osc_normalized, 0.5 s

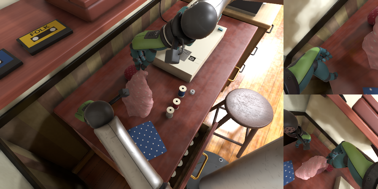R 515 -33 257, 16 1 -99, 99 7 16, 0, tips 15 39 125, 22 49 125, 5 48 126, -13 47 121, -28 49 109. L 622 122 61, -1 0 -100, -96 28 1, 56, tips 15 -11 124, 21 -82 125, 4 -82 125, -13 -82 122, -28 -85 109. Camera 335 288 648, 27 -48 -83, -89 -46 -2

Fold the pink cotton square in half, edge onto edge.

[-0.078, 0.037, 0.241, 0.006, -0.027, -0.001, 1.00, 0.000, 0.000, 0.000, 0.000, 0.000, 0.000, 0.000, 0.000, 0.000, 0.000, 0.000, 0.000, 0.000, 0.000, 0.000, 0.000, 0.000, 0.000, 0.000, 0.000, 0.000, -0.17, 0.000, 0.000, 0.000, 0.000, 0.000, 0.000, 0.000, 0.000, 0.000, 0.000, 0.000, 0.000, 0.000, 0.000, 0.000]
